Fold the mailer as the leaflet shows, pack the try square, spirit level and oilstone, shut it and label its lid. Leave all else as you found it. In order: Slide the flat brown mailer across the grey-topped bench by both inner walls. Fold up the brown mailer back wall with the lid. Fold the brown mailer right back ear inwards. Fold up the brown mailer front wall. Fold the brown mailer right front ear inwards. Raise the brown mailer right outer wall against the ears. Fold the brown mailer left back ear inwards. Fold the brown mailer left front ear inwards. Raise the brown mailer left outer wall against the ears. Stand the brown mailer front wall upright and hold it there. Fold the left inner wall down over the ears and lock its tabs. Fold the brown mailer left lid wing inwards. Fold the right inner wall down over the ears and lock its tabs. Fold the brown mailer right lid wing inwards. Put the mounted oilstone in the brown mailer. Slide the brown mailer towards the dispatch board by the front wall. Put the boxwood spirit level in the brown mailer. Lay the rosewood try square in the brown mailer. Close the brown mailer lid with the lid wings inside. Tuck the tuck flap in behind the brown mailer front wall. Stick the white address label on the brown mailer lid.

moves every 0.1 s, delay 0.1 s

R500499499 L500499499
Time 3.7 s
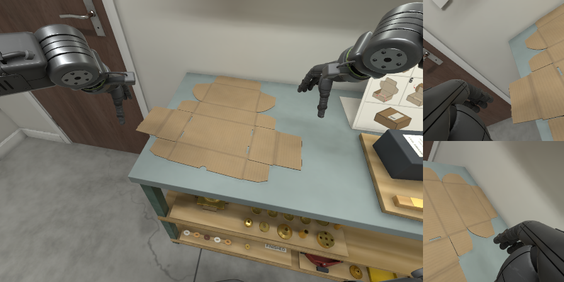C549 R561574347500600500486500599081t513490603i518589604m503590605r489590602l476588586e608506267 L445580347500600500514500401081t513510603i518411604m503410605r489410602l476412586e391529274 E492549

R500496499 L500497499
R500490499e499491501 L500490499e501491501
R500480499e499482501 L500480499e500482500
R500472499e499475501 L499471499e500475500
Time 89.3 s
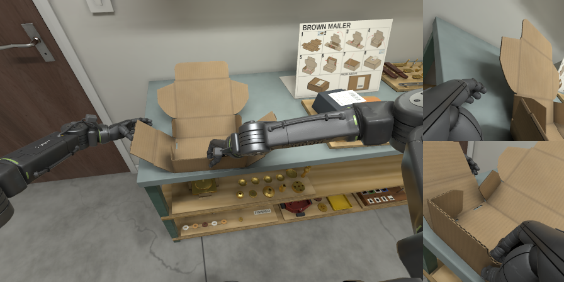C549 R500627337468592478466510593000t514534604i517545605m503543604r489540601l477542592e591556309 L445622369596524483490474404081t512527593i518395594m503394595r489394592l475399575e404579285 E492549

L538495511486498496500
L539494509485497496500
L539495507488498495500
L538495504491499495500e524482520
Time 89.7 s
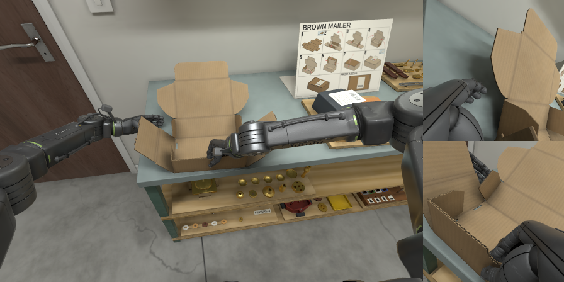C549 R500627337468592478466510593000t514534604i517545605m503543604r489540601l477542592e591556309 L456621372597516482489460409081t512527593i518395594m503394595r489394592l475399575e411572292 E492549

Rt501531482m501494497 L533494493496499495500e504483506
L526492480501497497500e481479494
L517490468505496499500t500499501e463480482
L511489462507496501500e458485475
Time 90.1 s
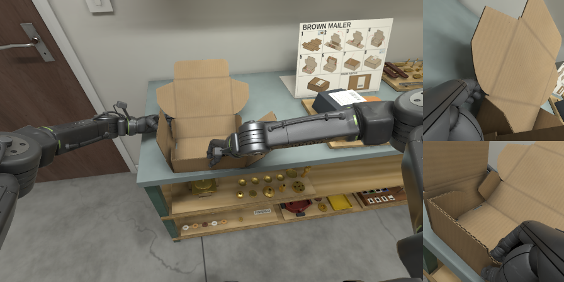C549 R499626337468592478466510593000t514534604i517545605m504543604r489540601l477542592e590556308 L467618370598510484489457410081t512527593i518395593m503394595r489394592l475399575e408566292 E492549

L508489463506496502500
L507491467505496502500i499500501
L505494478t501500500
L503497488
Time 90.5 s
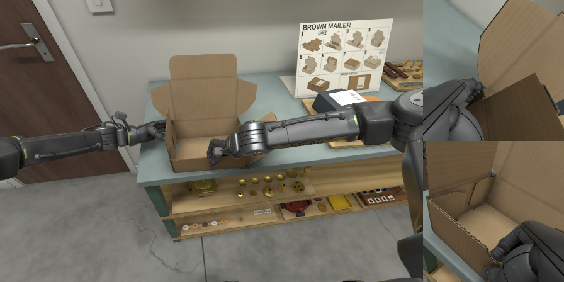C549 R500626337468592478466510593000t514534604i517545605m504543604r489540601l477542592e591556309 L469615359599513490495464407081t512526594i518394594m503394595r489392590l475399575e396563284 E492549

L502499495r500503502
hold
Lm500501500r500505503
hold
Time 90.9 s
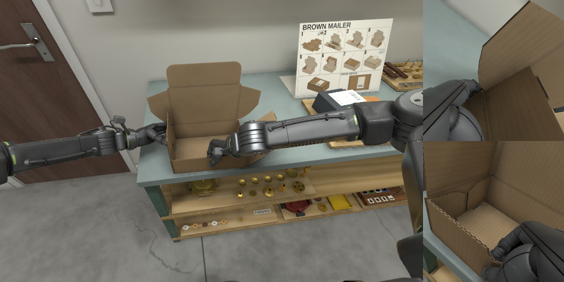C549 R500626337468592478466510593000t514534604i517545605m504543604r489540601l477542592e591556309 L470615357599514490496464407081t513527593i517394594m503393595r490391590l475399575e396563283 E492549

L504499499499496501500r500506504
L508499500499490503500m500502500
L512499500499484506500r499507504
Rt500531482i499481490m500495498r501496498 L514500500500481508500m500500501r499507504
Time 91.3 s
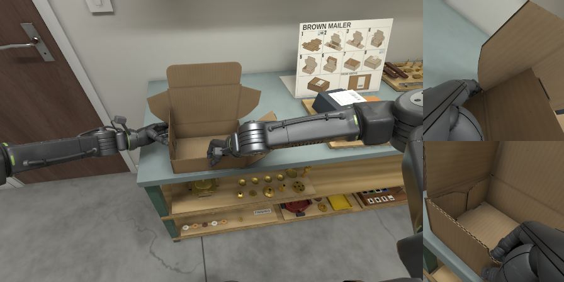C549 R500626337468592478466510593000t514534604i517545605m504543604r489540601l477542592e591556309 L471615357599516497503464407081t513527593i517395594m503395595r490392591l475399575e394565281 E492549

L515501500501481510500
L515503500502483512500m500499500
Ri498482491 L513505500504485515500t501498501r500507504
L511508501507488517500
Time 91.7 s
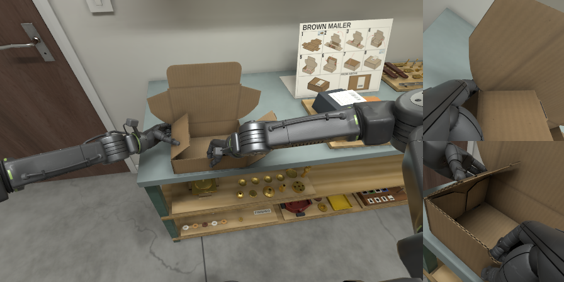C549 R500626337468592478466510593000t513534604i518544605m504543604r489540601l477542592e591556309 L475616358595528517526468409081t513527593i517394594m503394595r489393591l475399575e393575276 E492549

L509509501508492518500i501501500
L508510501509496519500i501502501
L506509501508499519500t499497502
L504510501507502520500t499499501r499503502l500501501
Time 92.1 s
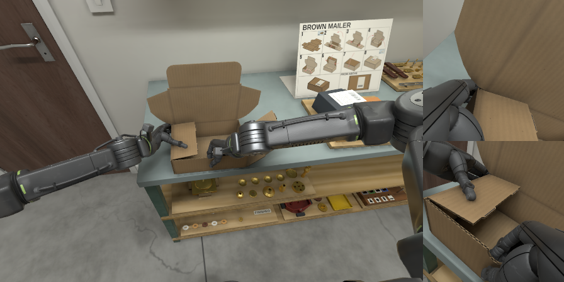C549 R500626337468592478466510593000t513534604i518544605m504543604r489540601l477542592e591556309 L476619359585545528539483409081t514527593i517394593m503394595r490397593l475399575e395580276 E492549

L502509501504501519500t499496503i501503502m500502501r499500500l501504504
L500506500501498517500t498493504i501505503m500503501e506490511
L499505498499494514500t497495503i502504503m500502501r500499500e506492510
L498504498498491512500i502504503m500502501r500499500l500501501
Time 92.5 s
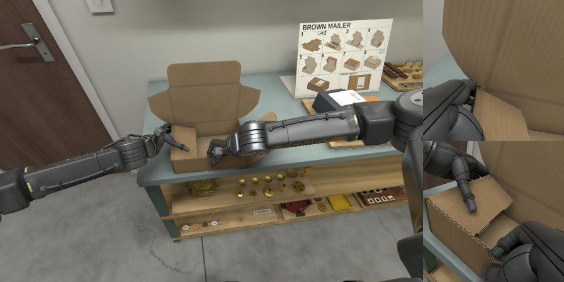C549 R500627337468592478466510593000t513534604i518545605m504543604r489540601l477542592e591556309 L475622360574560530542494409081t516525595i515395593m503396596r489398594l476403578e396577279 E492549

L497504498497490511500t497496502i502503502l500501501
L497503497496490510500i501504502r500501500
L496503496496491510500i501503502m500501501l500502501
L496502496496491510500l500502501
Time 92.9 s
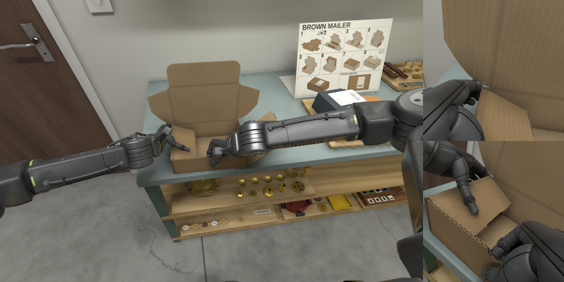C549 R500627337468592478466510593000t513534604i518545605m504543604r489540601l477542592e590556309 L473623359562570534552495415081t516522596i517398596m503398597r489398594l476404579e398576282 E492549

L496502496494493512500t497496502i500503501m500502501r500499500
L497500495491494515500t497494503i500504502m500503502l500497498
L498500494489497517500t497493504l500500501e514483517
L499499494489499517500t496492503i500503502m500502501r500501501e515482517
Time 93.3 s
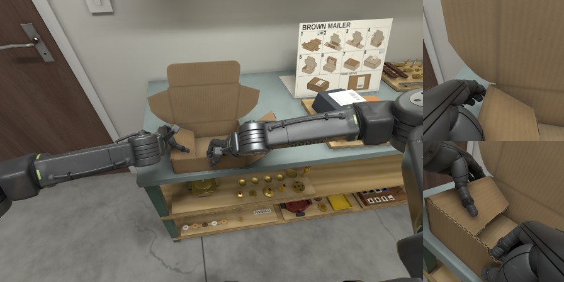C549 R500627337468592478466510593000t513534604i518545605m504543604r489540601l477542592e590556309 L472623357549581532559497420081t517520598i518402597m503400598r489397594l476403579e402573286 E492549

L499499494490501517500t496492503i500504502m500503501r500502501l500504503e515483516
L499499495491501516500t496491503i500504502m500503501e515483515
Ri498481490m500496498r502495498 L499499495491502515500t495492503i500504502r500502501e517479516
L499499496491501514500t495492503i500503502m500502501l500501501e518475516
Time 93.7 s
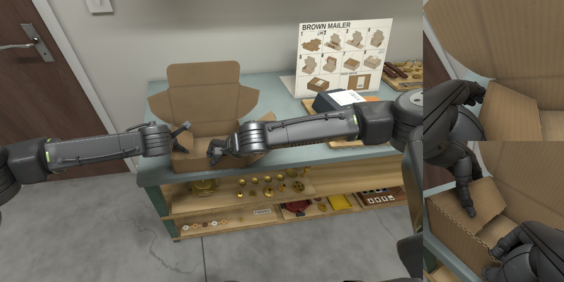C549 R500626337468592478466510593000t513534604i518545605m504543604r489540601l477542592e590556309 L471624355532592522560498420081t519512601i518406600m503403600r489399595l477407582e407566291 E492549

L499499496491500514500t495491503i500504502m500503502l500501501e521474516
L499500496491499514500t495490503i500504502m500504502r500501501l500502501e522474515
L499501497492499513500t495489502i500505502m500504502r500502501l500503502e525473515
Rm500497499r500496497 L499502497492500512500t495488502i500506502m500504502e524475513
